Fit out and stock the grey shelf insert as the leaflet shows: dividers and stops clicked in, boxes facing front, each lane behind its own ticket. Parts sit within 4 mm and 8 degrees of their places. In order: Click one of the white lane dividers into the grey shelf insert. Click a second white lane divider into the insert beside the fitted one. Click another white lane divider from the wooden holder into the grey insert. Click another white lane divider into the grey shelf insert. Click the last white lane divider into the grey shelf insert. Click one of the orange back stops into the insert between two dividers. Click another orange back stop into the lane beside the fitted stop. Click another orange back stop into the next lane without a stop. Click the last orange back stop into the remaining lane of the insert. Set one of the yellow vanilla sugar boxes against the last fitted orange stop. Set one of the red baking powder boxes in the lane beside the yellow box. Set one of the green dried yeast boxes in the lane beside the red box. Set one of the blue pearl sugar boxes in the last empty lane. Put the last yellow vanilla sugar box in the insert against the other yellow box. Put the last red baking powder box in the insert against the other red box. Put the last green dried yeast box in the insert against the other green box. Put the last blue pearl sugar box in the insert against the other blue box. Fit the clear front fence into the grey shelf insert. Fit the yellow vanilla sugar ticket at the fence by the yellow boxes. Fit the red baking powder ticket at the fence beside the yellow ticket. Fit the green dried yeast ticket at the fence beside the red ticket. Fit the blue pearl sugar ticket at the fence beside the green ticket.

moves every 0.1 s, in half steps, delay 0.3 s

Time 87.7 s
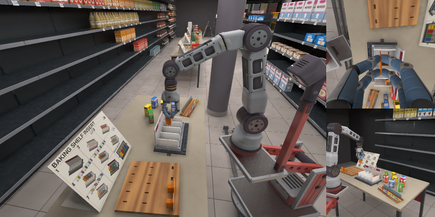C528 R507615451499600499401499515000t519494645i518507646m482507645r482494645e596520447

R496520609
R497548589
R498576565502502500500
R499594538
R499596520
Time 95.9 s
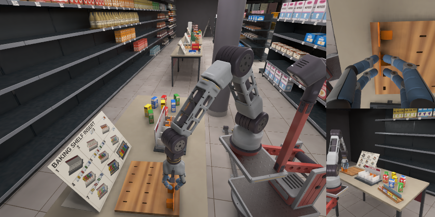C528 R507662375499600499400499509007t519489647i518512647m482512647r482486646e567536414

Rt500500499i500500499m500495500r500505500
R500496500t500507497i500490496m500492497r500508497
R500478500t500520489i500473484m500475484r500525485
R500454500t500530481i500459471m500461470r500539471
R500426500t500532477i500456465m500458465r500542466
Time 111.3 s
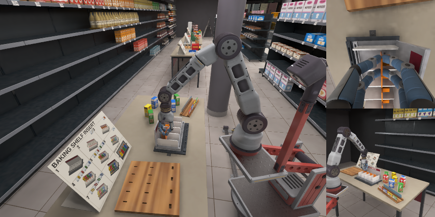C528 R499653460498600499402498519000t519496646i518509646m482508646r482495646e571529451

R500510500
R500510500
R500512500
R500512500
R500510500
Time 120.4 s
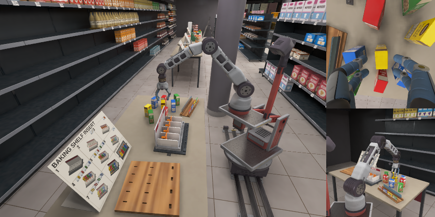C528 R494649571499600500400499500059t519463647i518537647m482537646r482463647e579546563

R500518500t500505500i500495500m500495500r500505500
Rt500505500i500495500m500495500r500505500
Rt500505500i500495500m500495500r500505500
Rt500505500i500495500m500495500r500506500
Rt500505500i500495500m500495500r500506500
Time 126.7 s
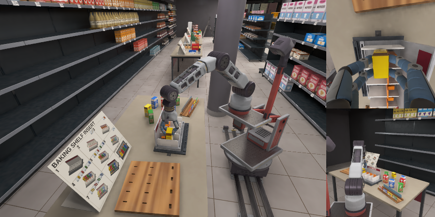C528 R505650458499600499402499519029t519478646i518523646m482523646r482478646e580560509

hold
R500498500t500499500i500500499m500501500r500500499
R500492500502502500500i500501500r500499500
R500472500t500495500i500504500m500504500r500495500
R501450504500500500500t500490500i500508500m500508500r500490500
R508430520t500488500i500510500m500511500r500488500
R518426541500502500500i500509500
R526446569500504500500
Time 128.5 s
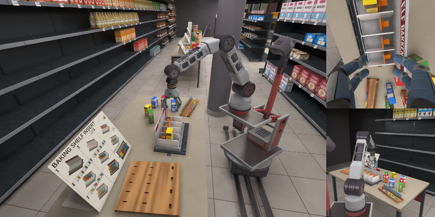C528 R510634501499600500404499527059t519463646i518537647m482537647r482463647e593538533

R464504601500506500500
R457514587500504500500
R456528572502504498500
R467544550
R482558529502502500500
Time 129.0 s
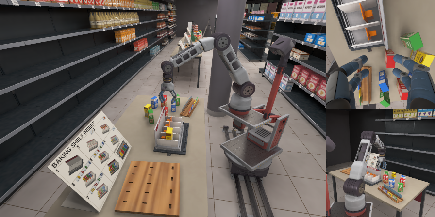C528 R503634532500600499406500534059t519463646i518537647m482537647r482463647e591537545

R491556512
R495548505
R500526502
hold
hold
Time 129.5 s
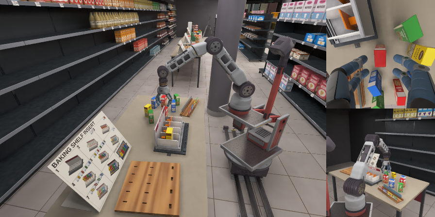C528 R496647541500600500407500536059t519463646i518537647m482537647r482463647e582544549

hold
R502522498498500502500t500502500i500498500m500498500r500502500
R505542497t500505500i500495500m500495500r500505500
R505544497
R502530498t500505500i500495500m500495500r500505500
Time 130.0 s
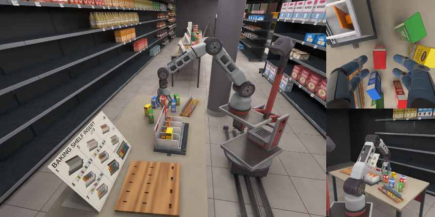C528 R497649541500600501407500536059t519463646i518537647m482537647r482463647e581545549

R500516500t500505500i500495500m500495500r500505500
Rt500505500i500495500m500495500r500505500
Rt500505500i500495500m500495500r500505500
Rt500505500i500495500m500495500r500505500
Rt500505500i500495500m500495500r500505500
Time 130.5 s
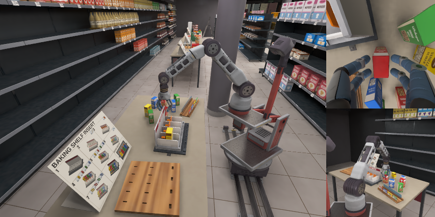C528 R497657541499600500407500536045t519470647i518531647m482531647r482470647e578547549

Rt500505500i500495500m500495500r500505500
Rt500505500i500495500m500495500r500505500
Rt500501499i500498499m500498499r500502499
Rt500506498i500490497m500490497r500509497
R500496500t500511496i500483494m500483494r500516494
R500476500t500515495i500479493m500479493r500520493
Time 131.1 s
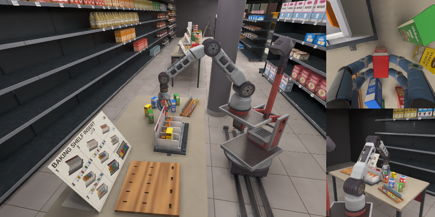C528 R497657541499600500407500536032t519477647i518525647m482525647r482476647e578547549

R500452498
R507428495
R514414491
R532410482500498500500
R549422470500496500500
R567448455500494500500
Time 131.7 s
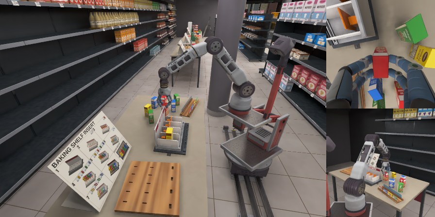C528 R498646540499600500407499536029t519478646i518523646m482523646r482478646e582544549

R578476443498494500500
R575490428498494500500
R561490417500494500500
R544492407500492498500
R533492403500492498500
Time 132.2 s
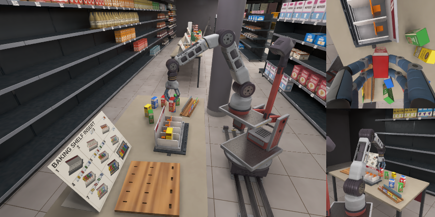C528 R514632529499600499405499532029t519478646i518523646m482523646r482478646e598533546

R518492397498492500500
R506492395498494500500
R489494397498494500500
R474494402500494500500
R459496414500494500500
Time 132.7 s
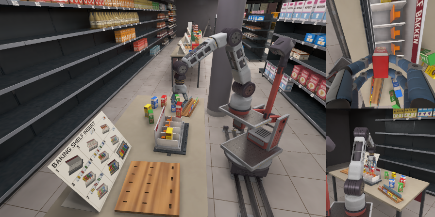C528 R523630504499600499403499525029t519478646i518523646m482523646r482478646e605530538

R453500424498496500500
R454506439498496500500
R460514450
R473524465500498502500
R484530478
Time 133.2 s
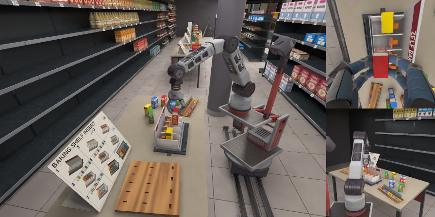C528 R515629481499600499402500520029t519478646i518523646m482523646r482478646e596539526

R494520490
hold
hold
hold
R493506503498498500500
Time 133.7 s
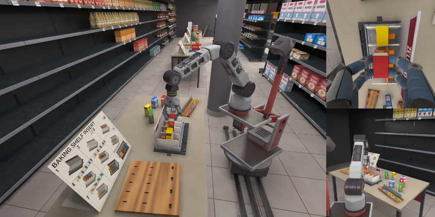C528 R510634474499600499402499519029t519478646i518523646m482523646r482478646e589546520

R489516504
R491524502498498500500
R498528500
R498536500
R498542500
R500542500
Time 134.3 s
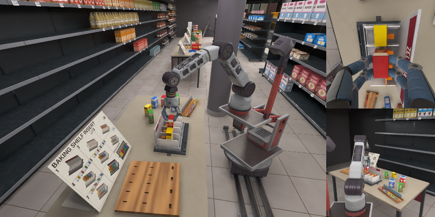C528 R508637474499600497402500518029t519478646i518523646m482523646r482478646e587547520

R500536500
R500526500
R500518500
R500510500
hold
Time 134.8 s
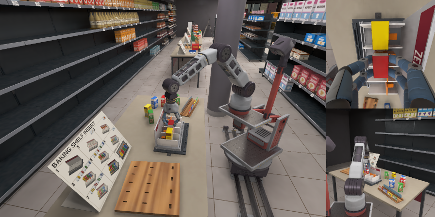C528 R508647474499600497402500518029t519478646i518523646m482523646r482478646e585550519

R500502500
hold
hold
Rt500510497i500485496m500486496r500515496
R500500500t500504499i500495499m500495499r500505499
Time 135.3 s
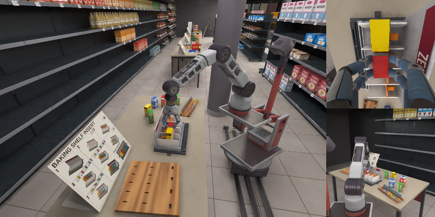C528 R508650474499600497402500518029t519478646i518523646m482523646r482478646e584551518

Rt500499500i500501500m500501500r500499500
hold
R500498500t500499500r500499500
R500494500t500499500i500500499m500500499
R502474502t500497500i500502500m500502500r500497500
R505454507t500493500i500507500m500507500r500493500
R521448527500498500500t500490500i500510500m500510500r500490500
R538456553500494500500t500490500i500510500m500510500r500490500
R547474578500490500500r500493500
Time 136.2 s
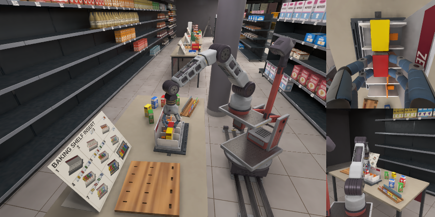C528 R508648474499600497402500518035t519475647i518526646m482526646r482475646e585550519

R544494591500490498500
R536506598502488498500
R529508602502488500500
R524508605500488500500
R520506605500488498500
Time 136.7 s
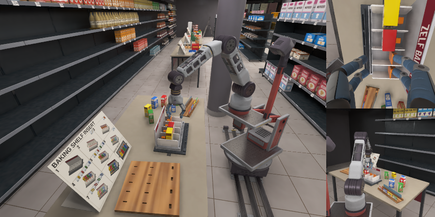C528 R517639489499600497401499512057t519463647i518537646m482536646r482463646e595538529

R519506604502486498500
R518506606502486498500
R516506606502486500500
R514508605502486500500
R514508605502486498500
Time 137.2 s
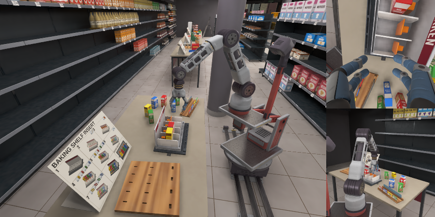C528 R523641517499600498400499500058t519463647i518537646m482537646r482463646e602531541

R514506605502486498500
R512506605502486500500
R512506607502486500500
R510508606500486498500
R508508606500486498500
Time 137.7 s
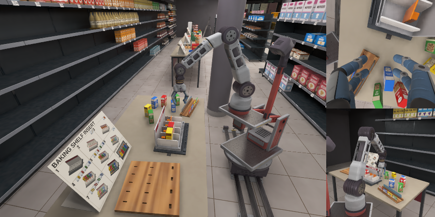C528 R526643542500600498401500489058t519463647i518537646m482537646r482463646e605529552

R504508605502486500500
R502506605502488500500
R497506598502490500500
R491506588502490500500
R484506576502492500500
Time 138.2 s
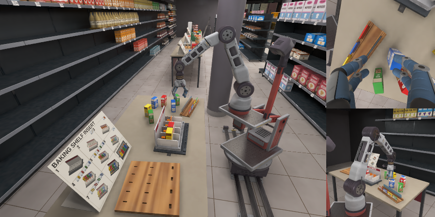C528 R529645574500600499403500474058t519463647i518537646m482537646r482463646e605529563

R478508565502494498500
R479516549502496498500
R484518535500496500500
R491512521
hold
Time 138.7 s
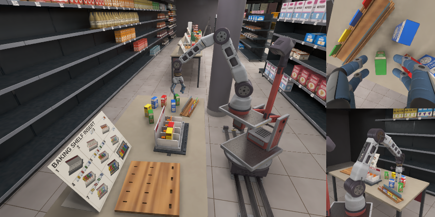C528 R526647596500600500406500467058t519463647i518537646m482537646r482463646e601532572

hold
hold
hold
R502520498502502502500t500502500i500498500m500499500r500502500
R504540499t500505500i500495500m500495500r500505500
R504542499t500505500
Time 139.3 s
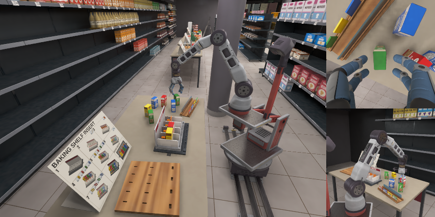C528 R524649601500600500406500465058t519463647i518537646m482537646r482463646e598535575

R502530500t500505500i500495500m500495500r500505500
R502516500t500505500i500495500m500495500r500505500
R500504500t500505500i500495500m500495500r500505500
Rt500505500i500495500m500496500r500505500
Rt500505500i500495500m500495500r500505500
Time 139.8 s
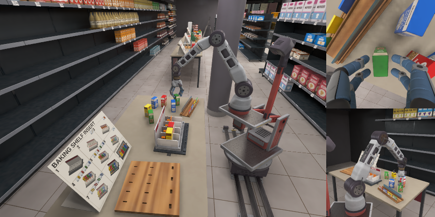C528 R524657601499600500406499466048t519468647i518532646m482532646r482467647e595536576

Rt500505500i500495500m500496500r500505500
Rt500505500i500495500m500496500r500505500
Rt500501500i500495500m500496500r500505500
Rt500502500i500498500m500499500r500501500
Rt500507497i500491497m500492497r500509497
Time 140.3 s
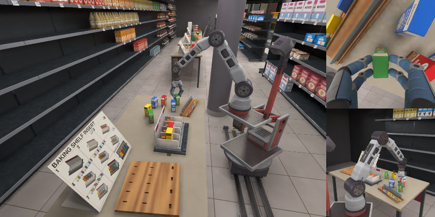C528 R524657601499600500406499466034t519476647i518525646m482526646r482475647e595537576

R500496500t500513495i500484494m500484495r500516494
R500476500t500515494i500479492m500480493r500520492
R503452495t500514495i500480493r500519493
R509434477500504500500
R517428457500508500500
R523446431500510500500
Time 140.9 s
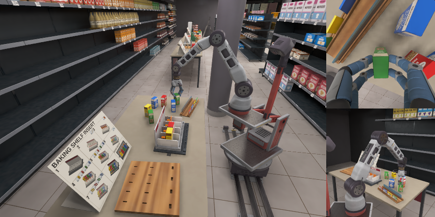C528 R524654601499600500406499466029t519478646i518523646m482523646r482478646e596536575

R525468411498512500500
R518482397498512500500
R511484394500514500500
R500488394500514498500
R496486395498514500500
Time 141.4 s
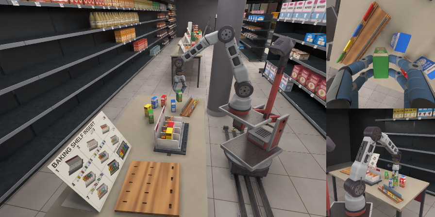C528 R530641584499600500404499474029t519478646i518523646m482523646r482478646e607528567

R492486394498516500500
R492486394498516500500
R488486393498516500500
R488486395498516500500
R486486395498516500500
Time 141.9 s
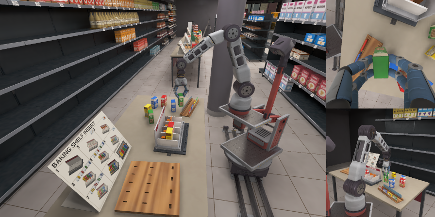C528 R530637559499600500401499485029t519478646i518523646m482523646r482478646e611526556

R486486395498516502500
R484486394500516502500
R481486396500516500500
R478488395498514500500
R475486398498514500500
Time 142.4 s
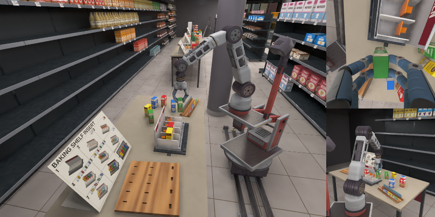C528 R526633527499600499400499502029t519478646i518523646m482523646r482478646e609527547

R469488407498512500500
R462490418498510502500
R461498432498508502500
R465508445500506500500
R473522464500504500500
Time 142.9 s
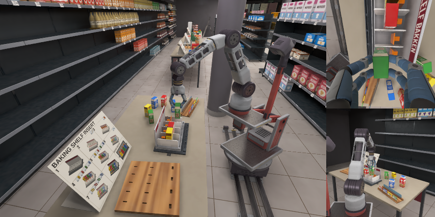C528 R519630501500600499401500514029t519478646i518523646m482523646r482478646e602532536

R484530478
R491522492
hold
R500500500
hold
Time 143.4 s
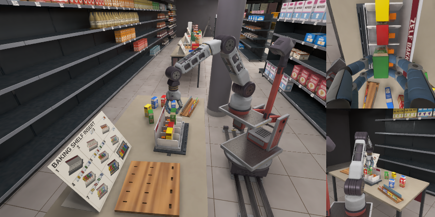C528 R512634490500600499402500518029t519478646i518523646m482523646r482478646e593539529

hold
R496506501500502502500
R494514501499500504500
R496522501
R496528499
R498538500
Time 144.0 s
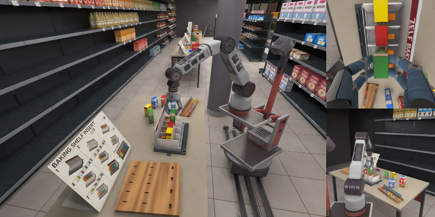C528 R512635490498600499402499519029t519478646i518523646m482523646r482478646e593540528

R500542500
R500540500
R498536500
R500528500
R500518500
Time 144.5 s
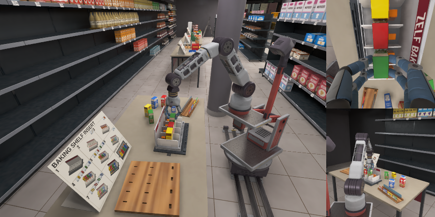C528 R511644490498600498402498518029t519478646i518523646m482523646r482478646e590542527

R500510500
hold
R500502500
hold
hold
